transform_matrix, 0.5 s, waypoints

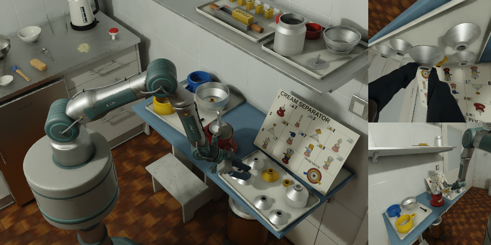R 669 -293 102, 72 -33 -61, 49 86 12, 28. Base. Camera -69 -1250 1449, 32 67 -67, 89 -46 -4
matrix: -0.483 0.495 0.722 0.669 0.383 0.861 -0.334 -0.293 -0.787 0.115 -0.606 0.102; gripper: 0.028
base: 0.000 0.000 0.000

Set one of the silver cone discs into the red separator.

matrix: -0.544 0.332 0.770 0.655 0.289 0.936 -0.199 -0.154 -0.787 0.114 -0.606 0.238; gripper: 0.022
